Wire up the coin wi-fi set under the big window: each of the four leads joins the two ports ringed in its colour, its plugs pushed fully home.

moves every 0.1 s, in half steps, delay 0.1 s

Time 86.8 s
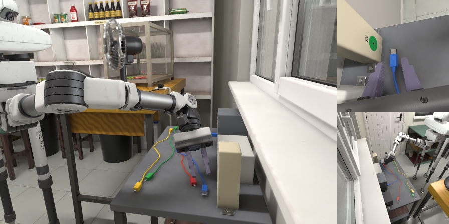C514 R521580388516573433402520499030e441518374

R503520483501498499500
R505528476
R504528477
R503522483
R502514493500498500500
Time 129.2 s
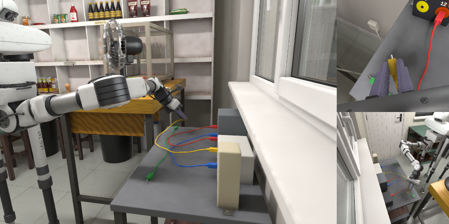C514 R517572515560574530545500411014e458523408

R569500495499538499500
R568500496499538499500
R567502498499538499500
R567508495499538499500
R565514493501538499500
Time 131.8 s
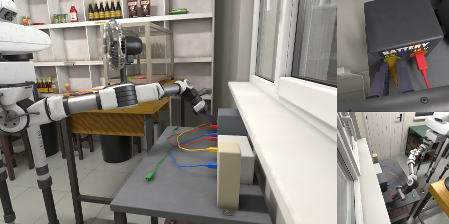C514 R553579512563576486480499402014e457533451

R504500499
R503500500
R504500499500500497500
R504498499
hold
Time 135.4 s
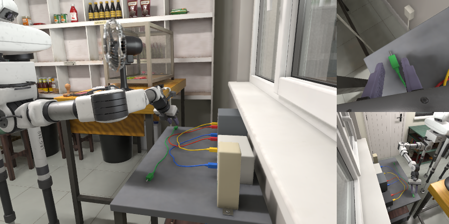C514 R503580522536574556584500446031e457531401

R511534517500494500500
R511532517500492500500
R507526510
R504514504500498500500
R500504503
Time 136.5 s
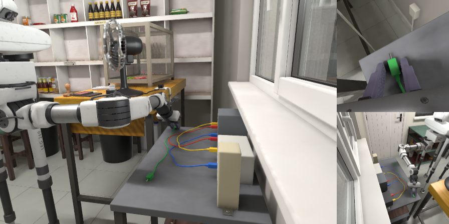C514 R505587525532574559587501451020e459537404

hold
hold
R503498500
R504486499
R507462493500508500500
R515440483500516500500
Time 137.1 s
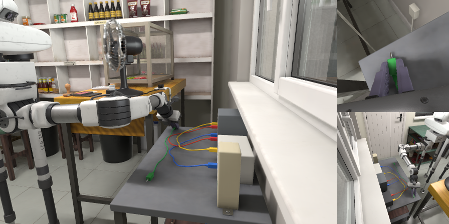C514 R505586525532574559587501451014e459536404

R522436462499526499500
R532444440500534500500
R532462420500538500500
R528478410500538500500
R523490404500540500500
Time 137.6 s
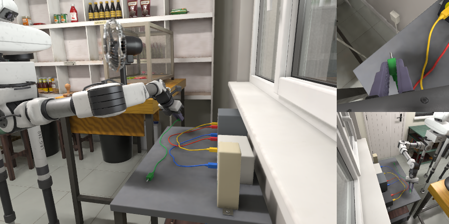C514 R511573516544574550575501434014e456526398

R517496401500540500500
R514500401499540499500e473476454
R511500401499538499500e473478457
R509500401500538500500e472482458
R507502400500540500500
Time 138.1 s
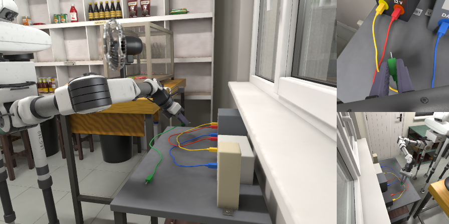C514 R516571490560574531546500411014e449521385

R507502400499540501500
R509500401499540501500
R509500401500538500500
R507500403500538500500
R509500401500538500500
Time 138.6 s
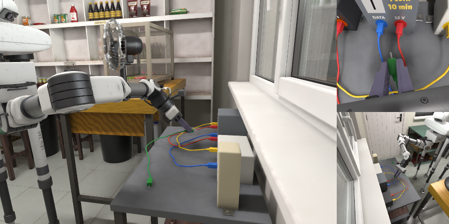C514 R519571461567574506508501400014e442518375

R511500401499536501500
R516506403499528501500e474492472
R518516406500516500500
R522524416499508499500
R526532431
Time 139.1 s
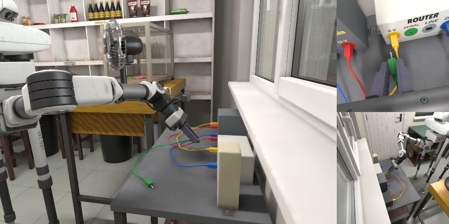C514 R523572437566575488482500402014e435517367

R524530453
R516520474
R509508489
R503502497
hold
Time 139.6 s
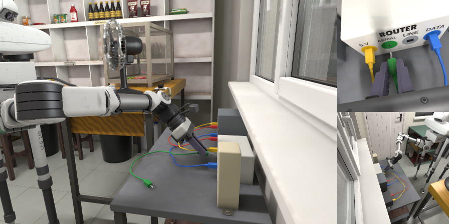C514 R529579424566574486480500402014e432521362

hold
R506502500
R510502499501500501500
R514502498
R514500498
R514500498
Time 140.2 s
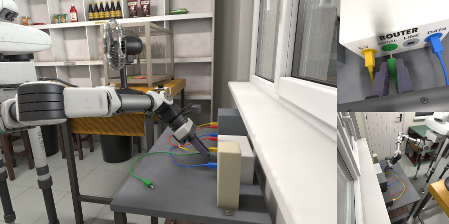C514 R530579423565575487480500402014e433522363

R516500496
R520500495
R524500494
R530500494
R534500493
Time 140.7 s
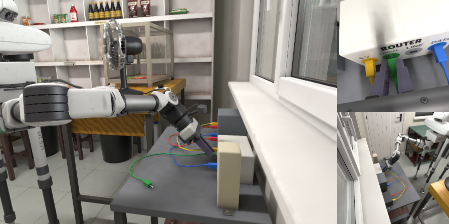C514 R535579422565575487480500402014e435523364

R530500494
R527500494
R516500496
R504500499
R503500500
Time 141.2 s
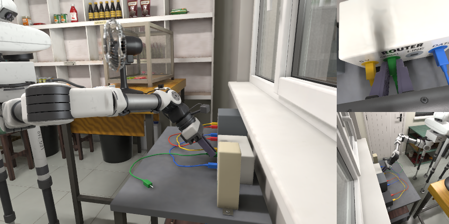C514 R536579422564576487480500402014e436523365

R503500500
R503500500
hold
R503500500500498500516
hold
hold
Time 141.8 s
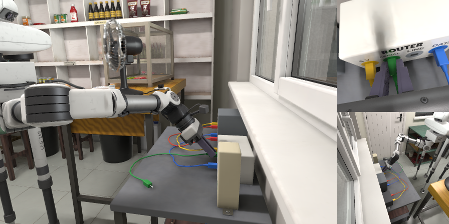C514 R536579422565575487480500402014e435523365

R503500500500500497500
hold
hold
hold
R496494501500502500500
R487484501500504500500
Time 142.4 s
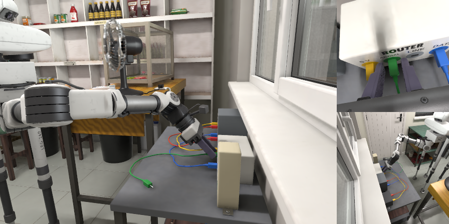C514 R536579422566574487480500402030e435524364

R469472499500510500500
R449468493500518500500
R428474482500524500500e471462486
R413486466500526500500
R404494453500524500500
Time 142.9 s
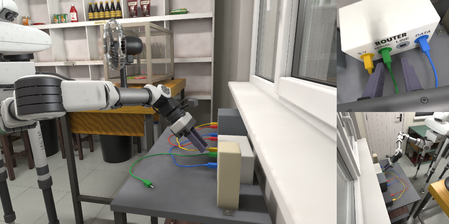C514 R526573420564574479468501405030e431518363

R400498443501524501500
R398502442500526503500e440500457
R398504442499526501500e442524453
R400512443500526500500
R403522446500526500500
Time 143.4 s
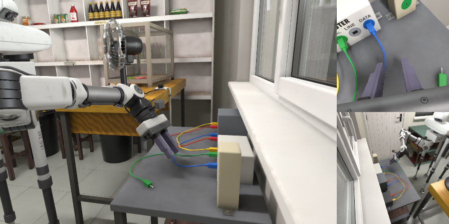C514 R500572406558574466448501415030e416516351

R414530458500526503500
R432534468500524503500
R457528483500518500500
R478516494500512500500
R493506498
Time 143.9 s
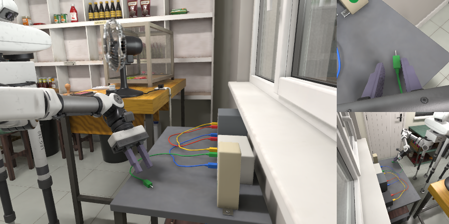C514 R480579396549574455431501427030e406519345

hold
hold
hold
R506512495500504500500
R512526489499508501500
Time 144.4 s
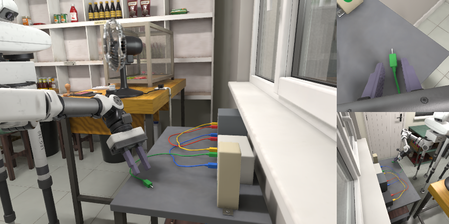C514 R479580395548574453429501429030e406519346

R516534485499510501500
R516534485500510500500
R512526489500506500500
R506516495
hold
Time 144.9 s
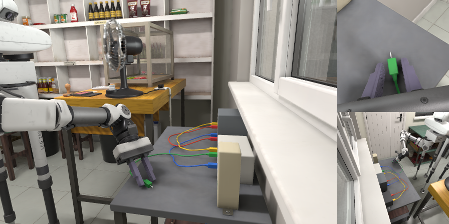C514 R483588392544574450425500434029e410523346

R501504499
hold
hold
R501504499500502500470
hold
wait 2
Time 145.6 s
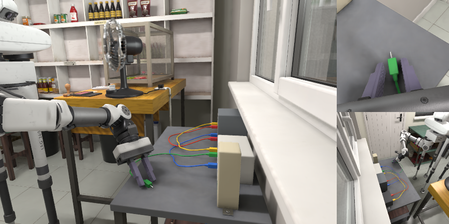C514 R483588392544574449424500435022e411523347

hold
hold
R497496497500498503500
R499482496500492503500
R504458496500484500500
R513436493500476500500
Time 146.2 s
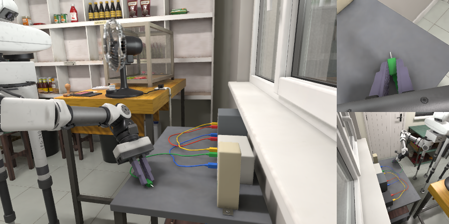C514 R483586392545575451426500433014e409522346

R529436487500472500500
R550450475500470500500
R568470464500468500500
R578486457500468500500
R583502457501468499500e493522493
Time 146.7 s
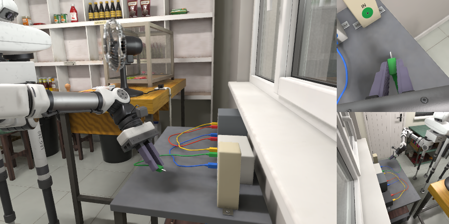C514 R493573387555575463445499416014e399518343

R585514459501468499500e504526496
R579524467499470499500e509530495
R569530477499470499500e514530498
R553528486500474500500e511526498
R533518494501482499500
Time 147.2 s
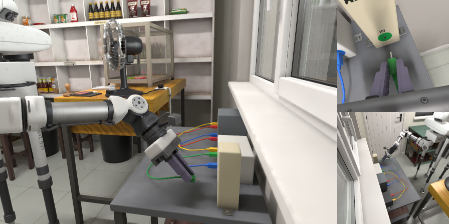C514 R514576378564575480471499404014e400524342

R514510498501490499500
R503504500500496500500
R500502500
hold
hold
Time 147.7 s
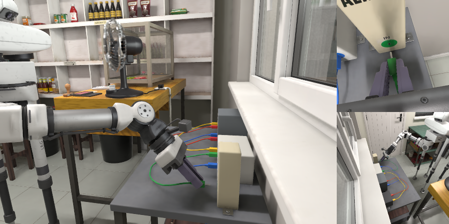C514 R519579377565574486480500402014e401527341

R507500499
R513502496
R517502495500498500500
R519502496
R519500496
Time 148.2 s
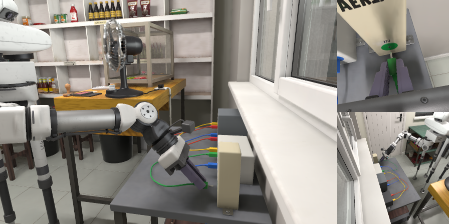C514 R521579377565574486480500402014e402527342

R517500498
R517500495
R524500494
R534502493
R536502491
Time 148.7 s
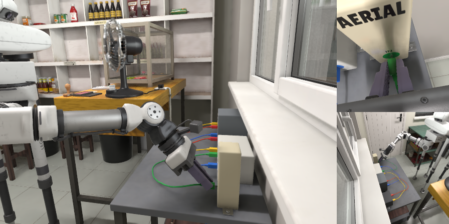C514 R525579376565575487480500402014e406528343

R530502494
R529502492
R516502496
R504502499
R501502499
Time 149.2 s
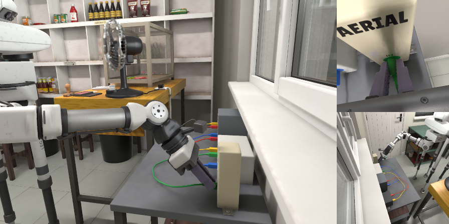C514 R527579376564576487480500402014e407528344

hold
hold
R504502499500500500517
hold
hold
R503502500
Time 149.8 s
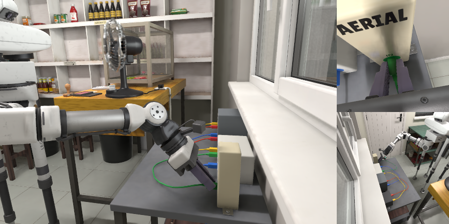C514 R527579375565575487480500402017e407528344

hold
hold
R500498500
R497492500
R493484501
R481468504
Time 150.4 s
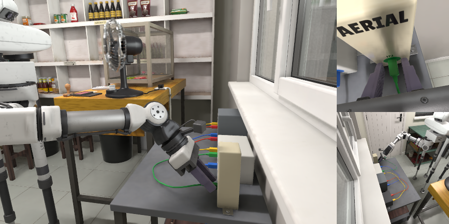C514 R527579376565575487480500402031e407528344

R470452506
R459442509
R454440510
R460450510
R471464508
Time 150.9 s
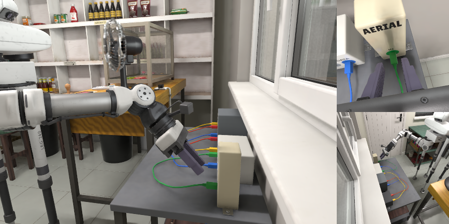C514 R520568377565574487480500402031e399521342

R484480504
hold
hold
hold
hold
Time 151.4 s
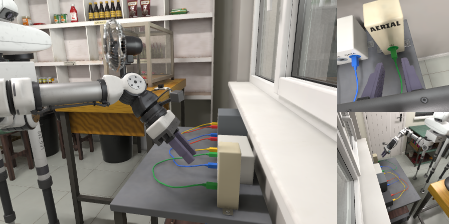C514 R514561378565575487480500402031e396518342

hold
hold
hold
hold
hold
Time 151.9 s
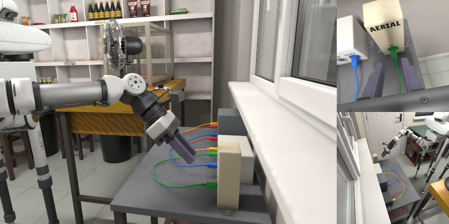C514 R514561378565575487480500402031e396518342

hold
hold
hold
hold
hold
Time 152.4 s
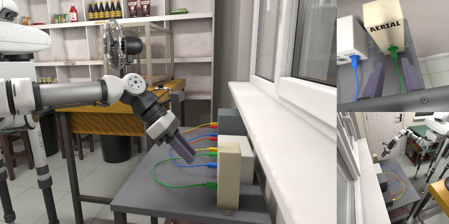C514 R514561378565575487480500402031e396518342

done
